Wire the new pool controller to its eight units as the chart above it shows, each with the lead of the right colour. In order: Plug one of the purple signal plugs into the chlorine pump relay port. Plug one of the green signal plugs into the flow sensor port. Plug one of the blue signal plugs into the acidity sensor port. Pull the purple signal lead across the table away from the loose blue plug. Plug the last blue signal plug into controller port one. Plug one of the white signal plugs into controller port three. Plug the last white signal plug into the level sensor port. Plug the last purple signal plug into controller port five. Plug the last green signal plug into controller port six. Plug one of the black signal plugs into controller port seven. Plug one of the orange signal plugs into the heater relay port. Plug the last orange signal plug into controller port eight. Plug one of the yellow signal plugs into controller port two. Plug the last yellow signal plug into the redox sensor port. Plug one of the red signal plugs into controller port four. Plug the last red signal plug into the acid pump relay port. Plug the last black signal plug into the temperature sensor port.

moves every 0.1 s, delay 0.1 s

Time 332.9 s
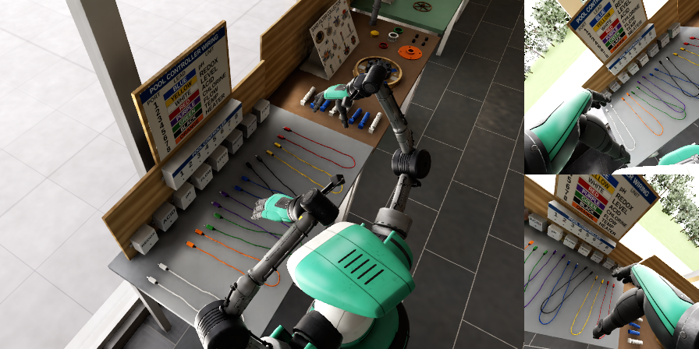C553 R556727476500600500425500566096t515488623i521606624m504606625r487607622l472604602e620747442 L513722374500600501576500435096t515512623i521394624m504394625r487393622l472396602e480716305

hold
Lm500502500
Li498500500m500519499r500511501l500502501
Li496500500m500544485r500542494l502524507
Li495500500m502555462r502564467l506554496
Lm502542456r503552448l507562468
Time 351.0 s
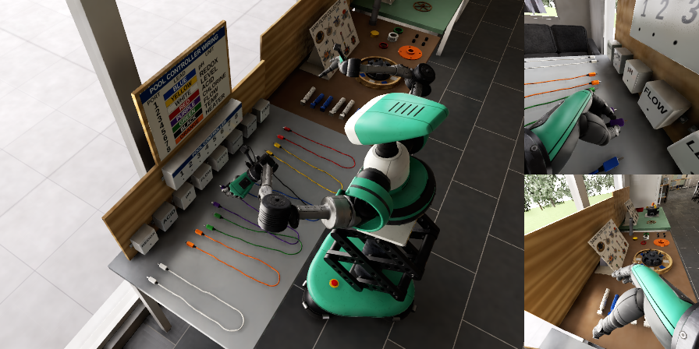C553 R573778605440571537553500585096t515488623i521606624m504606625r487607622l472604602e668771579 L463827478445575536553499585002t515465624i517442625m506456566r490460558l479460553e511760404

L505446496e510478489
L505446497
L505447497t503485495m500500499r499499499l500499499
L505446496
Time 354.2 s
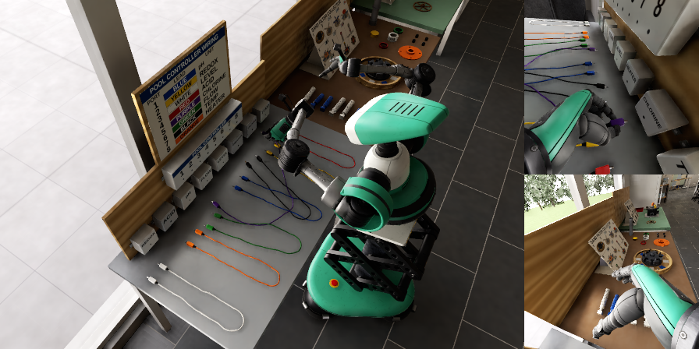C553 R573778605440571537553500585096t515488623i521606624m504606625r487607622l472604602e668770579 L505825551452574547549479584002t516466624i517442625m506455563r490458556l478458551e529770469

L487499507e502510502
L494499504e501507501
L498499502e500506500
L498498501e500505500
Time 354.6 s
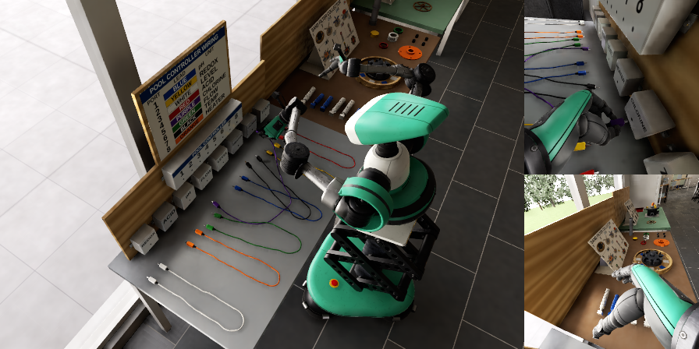C553 R573778605440571537553500585096t515488623i521606624m504606625r487607622l472604602e668771579 L499825554452574547550479584002t516466624i517442625m506455563r490458556l478458551e530776471

L498499501501500500500
hold
hold
hold
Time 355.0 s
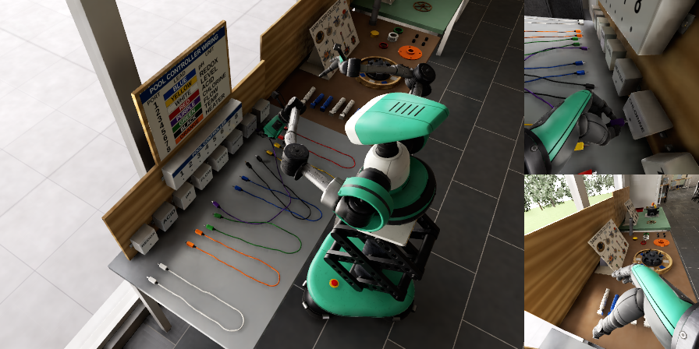C553 R573778605440571537553500585096t515488623i521606624m504606625r487607622l472604602e668770579 L498825555452574547550478584002t516466624i517442625m506455563r490458556l478458551e530777471

L500501499499499498500
L499503499499498497500
L499503500499498497500
L499502500499498497500
hold
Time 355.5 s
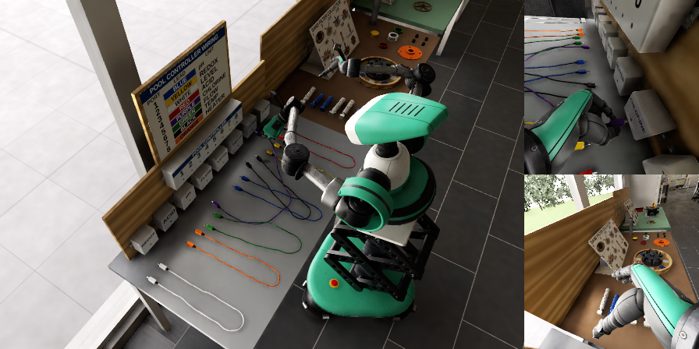C553 R573778605440571537553500585096t515488623i521606624m504606625r487607622l472604602e668770579 L498826555454576545547478585002t516466624i517442625m506455563r490458556l478458551e531777472

hold
hold
L497500500t504485495r500499500
L495501501500499500500
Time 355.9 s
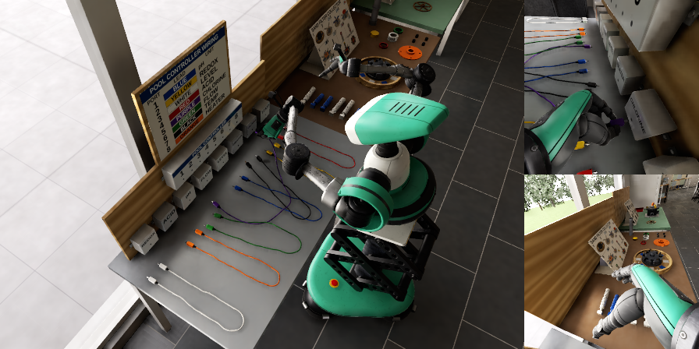C553 R573778605440571537553500585096t515488623i521606624m504606625r487607622l472604602e668770579 L498826555454577544546478586002t516466624i517442625m506455563r490458556l478458551e531778472

L495501502
L497500503
L497499502
L496499502
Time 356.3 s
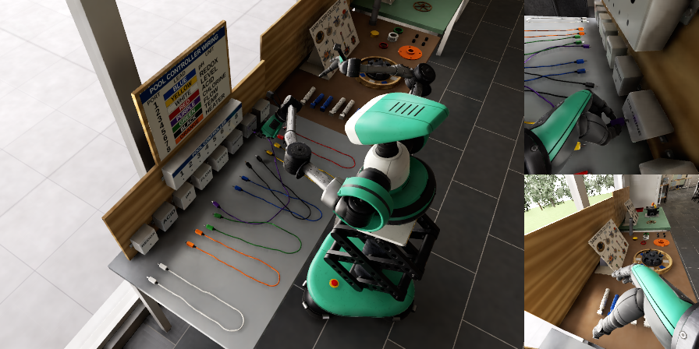C553 R573778605440571537553500585096t515488623i521606624m504606625r487607622l472604602e668770579 L496827556454577544545478586002t518466624i517442625m506455563r490457556l478458551e533778473

L496499503499499501500t501484494i502515494
L495500503
L496500503500499500500
hold
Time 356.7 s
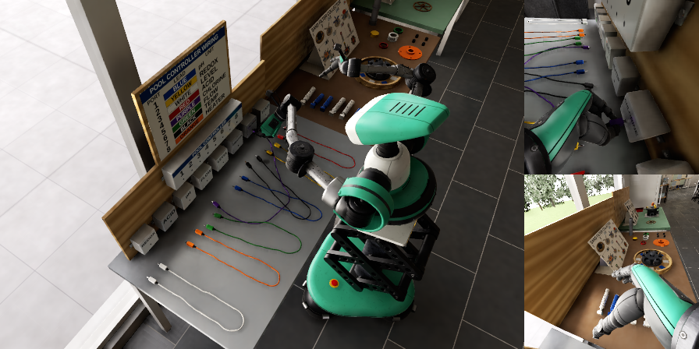C553 R574777605440571537553500585096t515488623i521606624m504606625r487607622l472604602e668770579 L495827556453577543544479587002t515465624i517441626m506455563r490457556l478458551e535778475

Lt504486496
hold
hold
L497500502
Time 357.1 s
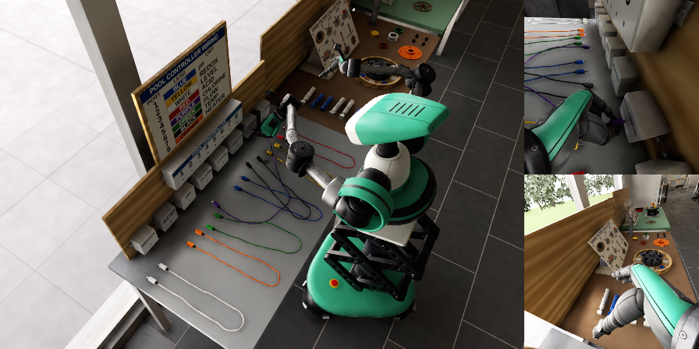C553 R574777605440571537553500585096t515488623i521606624m504606625r487607622l472604602e668770579 L495826556454578543544478587002t515465624i517441626m506455563r490457556l478458551e535778475

L496500503500499500500
L496501503
hold
L496501502
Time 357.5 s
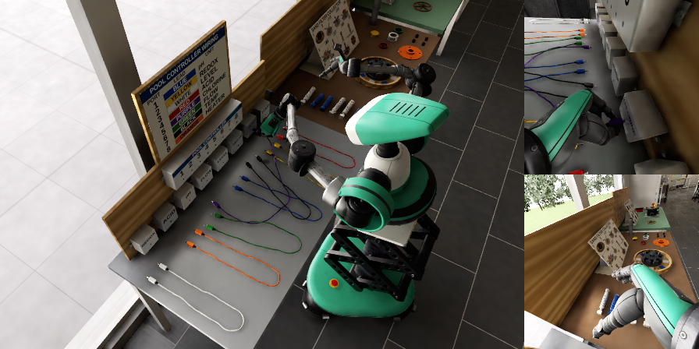C553 R574777605440571537553500585096t515488623i521606624m504606625r487607622l472604602e668770579 L495826557453578542543479588002t515465624i516441626m506455563r490457556l478458551e536778476

hold
hold
hold
L495501503500499500500t505476490i504526488m500500501r500500501l501501501
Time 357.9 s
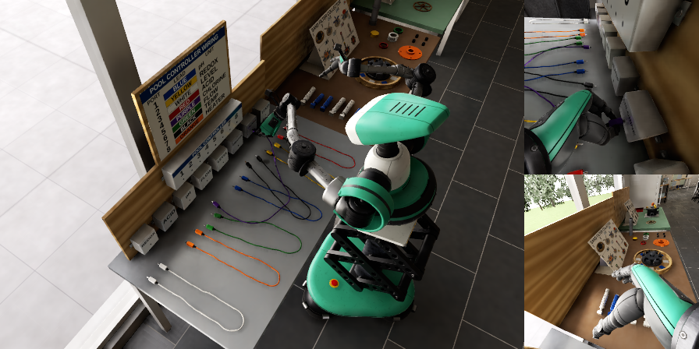C553 R574777605440571537553500585096t515488623i521606624m504606625r487607622l472604602e668770579 L495826557453578542543479588002t515465624i516441626m506455563r490457556l478458551e537778476

L495501505500498500500t507465482i507536479
L496501506500498500500i507537479
L495500506500498500500r500500499
L495500506501498500500i508537479m500500499l500500499
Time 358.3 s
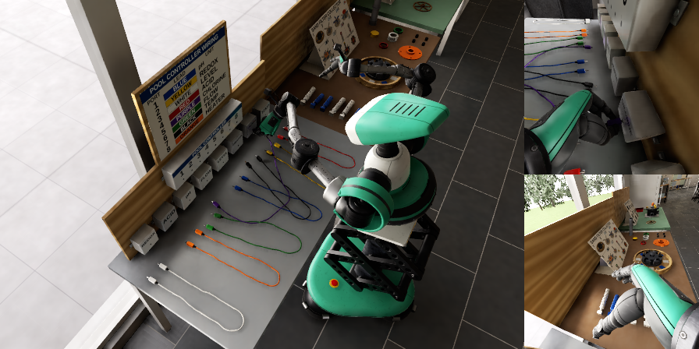C553 R574777605440571537553500585096t515488623i521606624m504606625r487607622l472604602e668770579 L494826558453578540541479589000t515463623i516441626m506455563r490457557l478459552e540779479

L495500506t508467483e511507508
L494501505e507508505
L494501504500500501500t506467483r500499500e506505503
Le504502502
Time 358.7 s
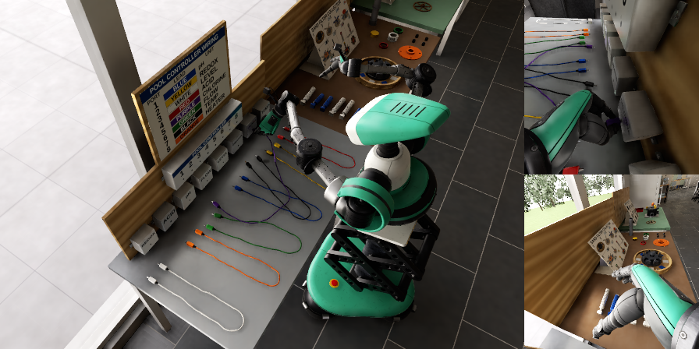C553 R574777605440570537553500585096t515488623i521606624m504606625r487607622l472604602e668770579 L494826558452579539538479590000t514461623i515439626m506455563r490458556l478459551e544781481

hold
hold
hold
hold
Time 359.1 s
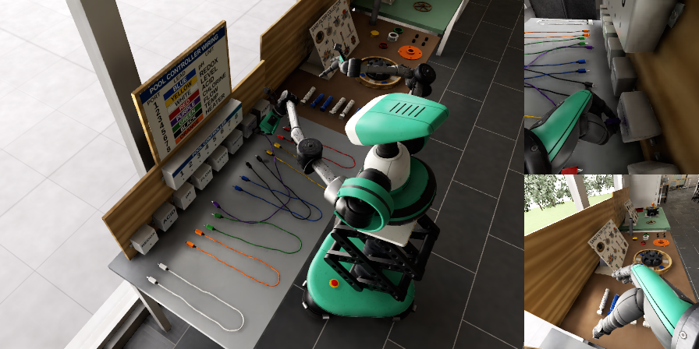C553 R574777605440571537553500585096t515488623i521606624m504606625r487607622l472604602e668771579 L493826558452579538538480590000t512460622i515439626m506455563r490457556l478459551e544781482

L498501503
hold
L498501502501501500500
L498501500501504501500
L497501497502507501500
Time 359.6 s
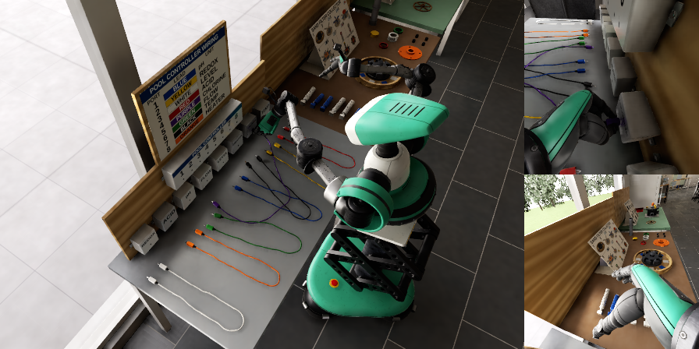C553 R574777605440571537553500585096t515488623i521606624m504606625r487607622l472604602e668771579 L493827558452579539538479590000t512460622i515439626m506455563r490457556l478459551e544781481

L498501496502506501500
L500501496501503500500
hold
hold
